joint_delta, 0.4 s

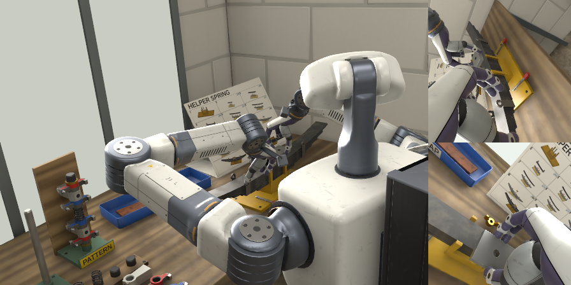R joints 66 48 -46 88 64 -78 12, 653 -292 957, 0 0 -100, 96 30 0, 44, tips 15 17 124, 23 76 125, 6 77 125, -10 42 56, -22 41 51. L joints 104 18 -94 111 66 -59 22, 498 -86 986, 41 12 -91, -30 95 0, 66, tips 15 -6 124, 23 -88 125, 6 -87 125, -10 -40 66, -22 -39 60. Torso joints 608. Base. Camera -501 608 1598, 80 -46 -38, -52 -85 -9

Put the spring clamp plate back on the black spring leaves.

R522447486438474510489485t502526494i499487498m500487497r500500500l500500500 L500501500502499500501501t500500500i500500500m500500500r500500499l501500500 B500500500
